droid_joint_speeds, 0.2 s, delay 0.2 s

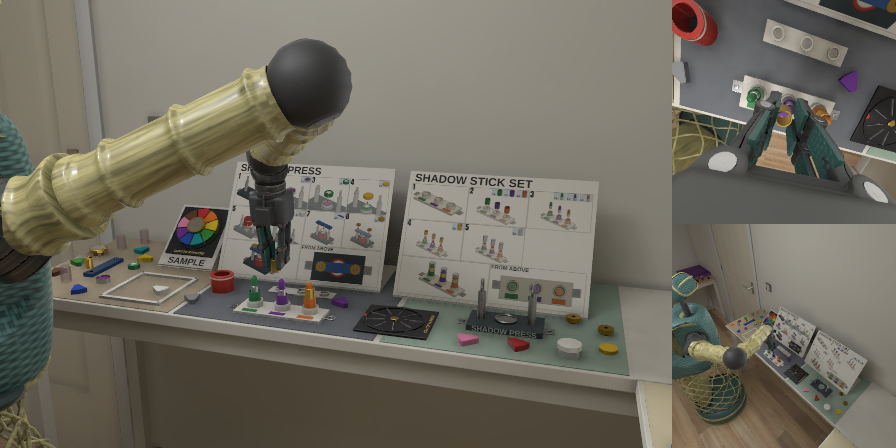R joints 132 50 47 126 -77 -62 38, 611 -200 124, 10 7 -99, 45 -90 -2, 19. Torso joints 576. Base. Camera -273 -1293 584, 67 69 -27, 71 -70 -1

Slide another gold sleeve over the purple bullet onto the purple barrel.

[0.00, 0.01, -0.01, 0.00, 0.00, 0.00, -0.01, 0.89, 0.000, 0.000, 0.000, 0.00]
